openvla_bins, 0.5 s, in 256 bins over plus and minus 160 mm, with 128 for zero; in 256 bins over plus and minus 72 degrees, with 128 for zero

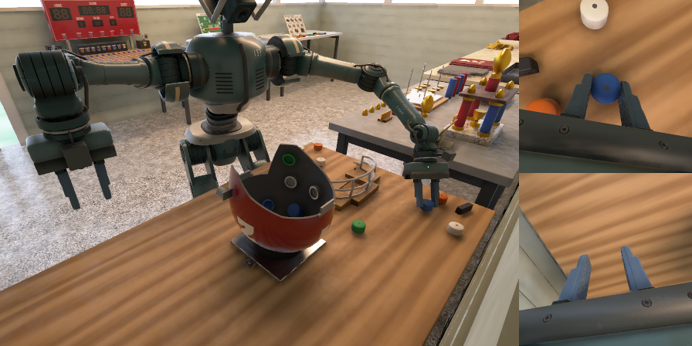R -298 41 520, -1 86 51, 81 -30 51, 40. L 501 90 878, 0 100 -9, -100 0 0, 34. Base. Camera 556, 0 -86 -51

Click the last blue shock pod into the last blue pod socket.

128 128 128 128 128 128 92 73 87 75 141 129 139 1 128 128 128
